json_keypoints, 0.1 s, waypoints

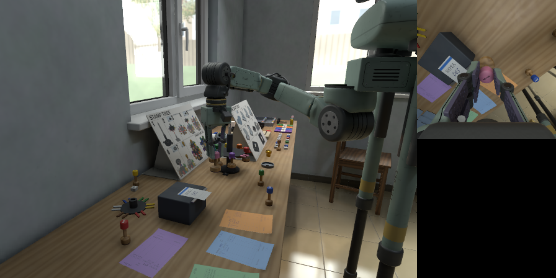R 600 62 185, 0 1 -100, -75 -66 0, 23. Base. Camera 364 825 436, 31 -92 -25, -95 -32 0
{"arm": {"points": [600.3, 61.3, 305.3, 616.0, 76.1, 185.3, 584.0, 47.8, 185.3]}, "base": [0.0, 0.0, 0.000]}

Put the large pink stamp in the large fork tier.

{"arm": {"points": [577.8, -12.5, 307.4, 585.2, -7.0, 187.4, 570.3, -20.2, 187.5]}, "base": [-0.1, 0.2, 0.000]}
